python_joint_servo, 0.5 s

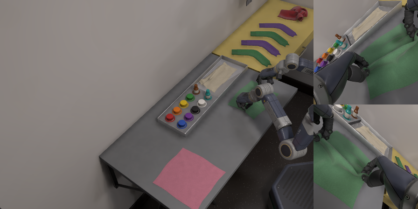R joints 38 18 -61 102 6 -73 20, 487 -100 825, 0 5 -100, 99 14 0, 0, tips 16 42 123, 23 55 126, 6 59 124, -10 43 56, -22 42 51. L joints 32 20 -58 99 7 -77 25, 489 94 822, -6 -5 -100, -99 9 5, 0, tips 17 -44 122, 24 -57 126, 5 -52 123, -10 -43 56, -22 -41 51. Torso joints 582. Base. Camera -69 1267 2207, 51 -47 -72, -75 -65 -11
right.servo_j([0.663, 0.307, -1.066, 1.773, 0.113, -1.283, 0.355])
right.gripper.move(0.000)
right.move_thumb(0.016, 0.042, 0.123)
right.move_index(0.023, 0.055, 0.126)
right.move_middle(0.006, 0.059, 0.124)
right.move_ring(-0.010, 0.043, 0.056)
right.move_little(-0.022, 0.042, 0.051)
left.servo_j([0.566, 0.358, -1.015, 1.731, 0.118, -1.346, 0.443])
left.gripper.move(0.000)
left.move_thumb(0.017, -0.044, 0.122)
left.move_index(0.024, -0.057, 0.126)
left.move_middle(0.005, -0.052, 0.123)
left.move_ring(-0.010, -0.043, 0.056)
left.move_little(-0.022, -0.041, 0.051)
torso.move(0.582)
base.move(0.000, 0.000, 0.000)

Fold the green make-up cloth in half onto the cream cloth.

right.servo_j([0.615, 0.383, -1.029, 1.831, 0.160, -1.389, 0.391])
right.move_thumb(0.018, 0.064, 0.112)
right.move_index(0.020, 0.040, 0.120)
right.move_middle(0.006, 0.050, 0.120)
left.servo_j([0.527, 0.425, -0.981, 1.791, 0.161, -1.452, 0.469])
left.move_thumb(0.018, -0.064, 0.113)
left.move_index(0.021, -0.042, 0.119)
left.move_middle(0.005, -0.044, 0.118)
left.move_little(-0.021, -0.041, 0.051)
